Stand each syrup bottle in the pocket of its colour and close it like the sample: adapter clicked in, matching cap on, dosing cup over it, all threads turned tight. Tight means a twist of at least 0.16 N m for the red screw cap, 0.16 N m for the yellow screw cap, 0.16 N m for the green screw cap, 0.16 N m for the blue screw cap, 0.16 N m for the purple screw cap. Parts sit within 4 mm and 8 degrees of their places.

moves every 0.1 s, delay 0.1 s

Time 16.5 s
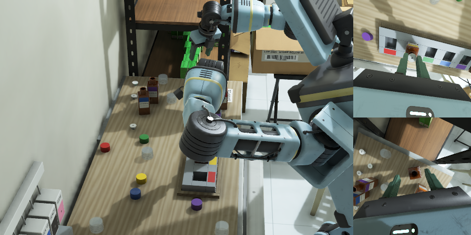C533 R521740721482593531586500551064e607693690 L517739588491600501512500599022e513687511

L500506500
L500507500
L500509500
R500500500 L500511500
L500513500e500500500
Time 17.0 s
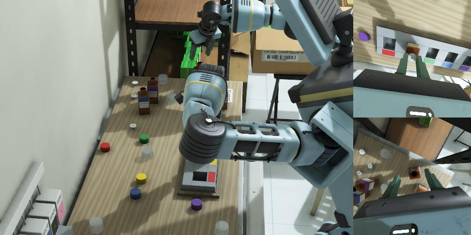C533 R521740721482593531586500551064e607692690 L517743589491600501512500599022e513689511

L500515500e499503500
L500514499e499504500
L500515499e499504500
L500514499e498507500
L500508499499500498500e499503501
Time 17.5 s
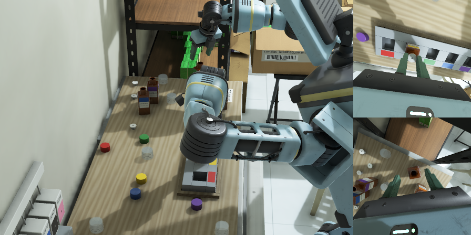C533 R521740720482593531586500551064e607693690 L518744589490599502512499599022e513688511

L500503499
L500502499
hold
hold
hold
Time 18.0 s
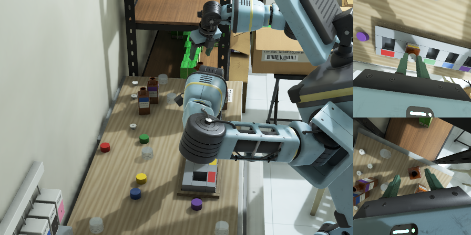C533 R521740721482593531586500551064e607693690 L517744589491600502512499599022e513688511

L500500500500500500500
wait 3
R502511500 L500500500500500500516
R503522500
R503527501
R501525501500500500495
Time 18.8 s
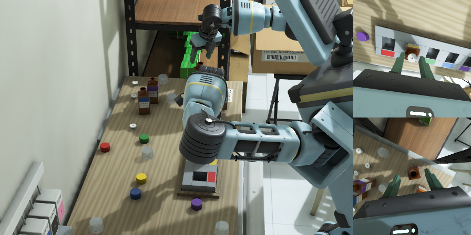C533 R521745720482593531586500551064e608694692 L518744589491600502512499599038e513688511

R501526500
R500524499500500500490
R500517500
R500507500
R500502500
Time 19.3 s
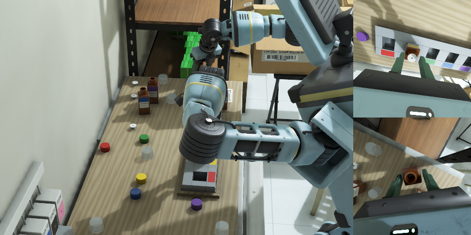C533 R522758721482593531586500551053e608700693 L518744589491600502512499599038e513688511

hold
hold
R500500500500500500483
hold
hold
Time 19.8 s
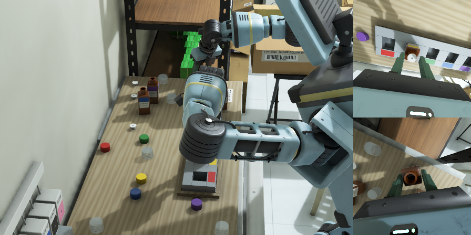C533 R522758721482593531586500551041e608701693 L518744589491600502512499599038e513688511

hold
hold
R500500500500500500494
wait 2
R494494500500498500500 L494493498499498499500
R486487496500496500500 L486488494499495499504
R476481481500492500500 L468495488500490498500
R469479465500489500500 L450506481500485498511
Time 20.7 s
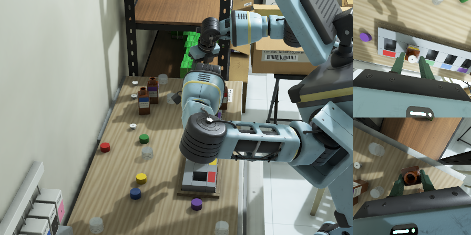C533 R519755720481593530585500553040e605700690 L515741588492600500508500600039e513688510

R472481451501487500500 L442516478500483497500
R480485442501486500500 L441521477500482497504e500511494
R488488440500486501500 L442525478500481498500e499511497
R492490438499487500500 L445527480501482499500e497511502
R495491437499487500500 L457526484501486499500e496508506
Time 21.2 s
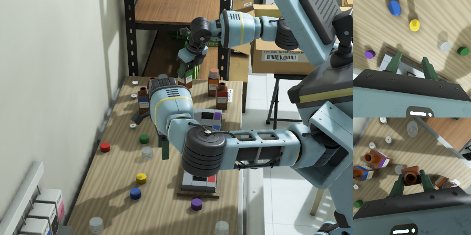C533 R505746690473593525567500574040e597695678 L481751576499600499473500596054e513696506

R498493435500486500500 L470521489500490499500e496507507
R502494436500486500500 L485512495500495500500
R504495437499486500500
R507498437500486500500
R509497437500487500500
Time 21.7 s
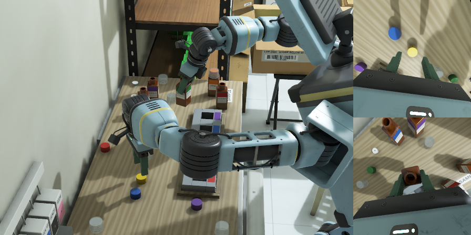C533 R504743658468593517548500588040e595691673 L470759572500600500461500592054e512698508

R512499437500487500500
R515501438500486500500
R521503441500486500500
R525505445499487499500e497494488
R524506459499490499500
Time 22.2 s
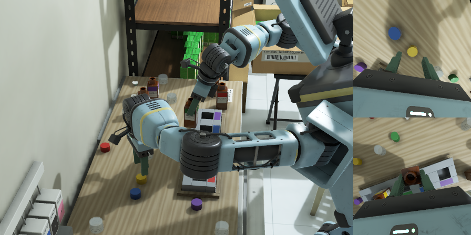C533 R511743623465593509524500597040e592688665 L470759572500600500461500592054e512698507

R520505474500493500500
R511503488500496500500
hold
hold
R500500500
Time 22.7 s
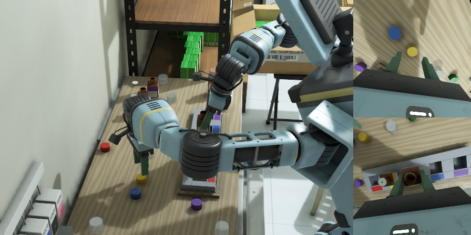C533 R519745610464593504512500599040e591687663 L470759572500600500461500592054e512698507

R500501500
R501506499
R502510499
R502510499
R501508500
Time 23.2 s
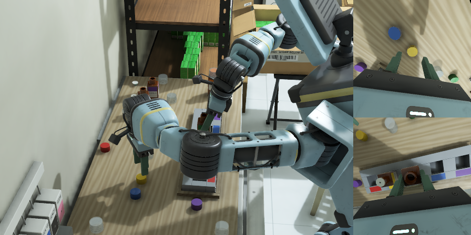C533 R520748609465593504512500599040e591688663 L470759572500600500461500592054e512698507

R500509500
R500510500
R500512500
R500512500
R500510500
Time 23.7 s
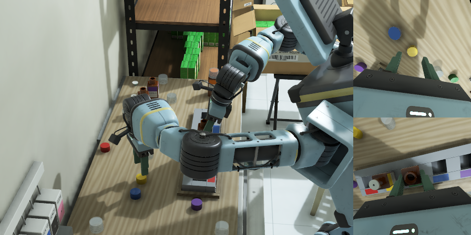C533 R520754609465593504512500599040e591691663 L470759572500600500461500592054e512698507

R500507500
R500504500
hold
hold
R500500500500500500516 L499510500
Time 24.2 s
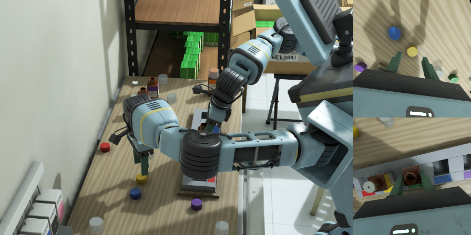C533 R520756609464593504512500599040e590692664 L470759572500600500461500592054e512698507

L498521500500499500495
L499525500
L500523500500500500493
L500516500
L500508500
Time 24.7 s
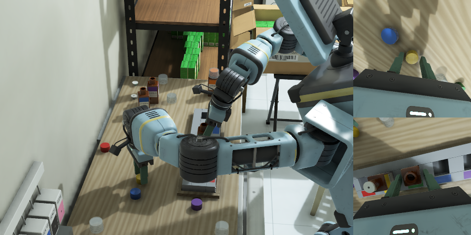C533 R520756609465593504512500599056e590692664 L470770572500600500460500592043e511702508

hold
hold
L500500500501500500482
hold
hold
